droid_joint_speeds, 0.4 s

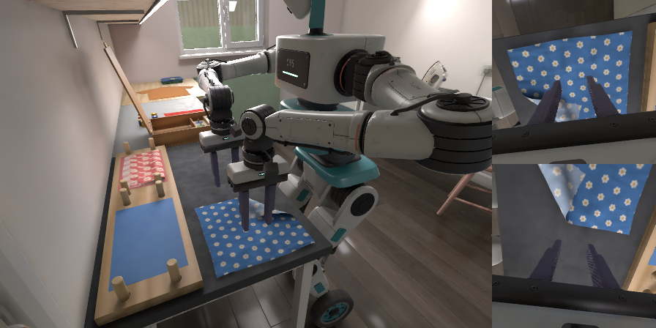R joints 84 1 -92 88 84 -88 -7, 389 74 54, 0 0 -100, 100 8 0, 50. L joints 84 69 -94 126 -99 82 -28, 365 282 51, 3 0 -100, 100 7 3, 50. Torso joints 317. Base. Camera 523 722 475, -26 -84 -49, -95 31 -3

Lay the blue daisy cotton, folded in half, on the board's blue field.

[0.01, -0.47, -0.02, -0.52, 0.04, 0.02, -0.04, 0.61, 0.00, 0.23, 0.04, -0.23, 0.13, 0.02, -0.47, 0.61, 0.001, 0.000, 0.000, 0.000]
